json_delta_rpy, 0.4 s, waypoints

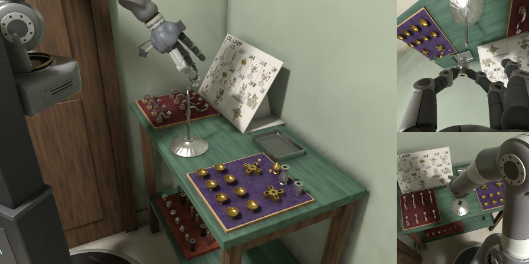R 442 -273 294, 25 -52 -82, 91 42 1, 16, tips 0 -22 175, 30 94 176, 0 18 177, -30 94 176. Base. Camera -516 -772 712, 77 38 -51, 44 -90 -1

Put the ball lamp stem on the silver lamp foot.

{"arm": {"position": {"x": -2.2, "y": 26.3, "z": -9.9}, "rotation": {"roll": 0.3, "pitch": 0.5, "yaw": -0.7}, "grip": 0.01, "thumb": {"thumb_x": 0.0, "thumb_y": 12.1, "thumb_z": -4.5}, "index": {"index_x": 0.0, "index_y": -0.4, "index_z": 0.2}, "middle": {"middle_x": 0.0, "middle_y": -18.7, "middle_z": -7.8}, "ring": {"ring_x": 0.0, "ring_y": -0.4, "ring_z": 0.2}}, "base": {"forward": 0.3, "left": 0.0, "turn_left": 0.0}}
